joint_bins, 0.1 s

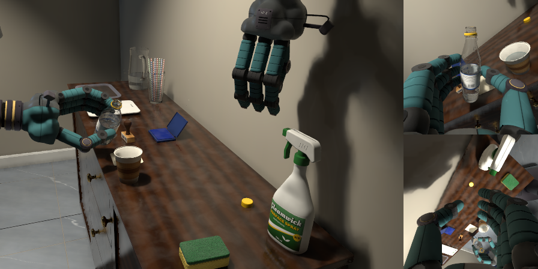R joints 26 60 41 55 -56 79 -157, 874 -376 307, 0 0 -100, -98 21 0, 40, tips 0 -35 232, 37 32 234, 0 33 235, -37 33 235. L joints -12 94 -57 81 -32 -93 88, 915 103 139, 69 -70 -17, -63 -47 -61, 51, tips 0 41 231, 37 -37 234, 0 -38 234, -37 -38 234. Torso joints 282. Camera 42 -506 548, 87 30 -39, 35 -94 6

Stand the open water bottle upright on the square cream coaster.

128 128 128 128 128 128 128 51 128 128 128 128 128 128 128 128 128 128 128 128 132 126 131 123 124 127 140 46 128 128 128 128 128 128 128 128 128 128 128 128 128
